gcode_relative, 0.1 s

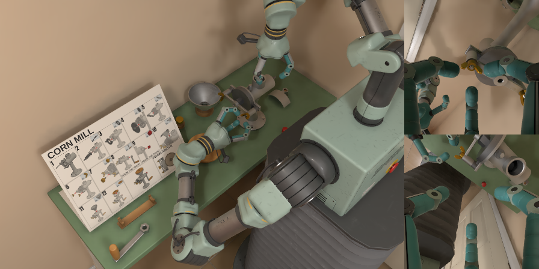R 370 -58 339, 0 0 -100, 13 -99 0, 68, tips 0 -42 146, 37 21 146, -36 21 147. L 391 14 160, 0 -100 0, 45 0 -89, 35, tips 0 26 132, 22 -13 132, -22 -12 132. Base. Camera -194 713 1227, 46 -41 -79, -66 -75 0

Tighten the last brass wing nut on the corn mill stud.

T1 G91 G1 X0.0 Y0.0 Z0.0 A0.0 B0.0 C0.0 S68.1
T2 G91 G1 X0.1 Y-5.0 Z-0.2 A0.2 B-3.4 C0.0 S35.0
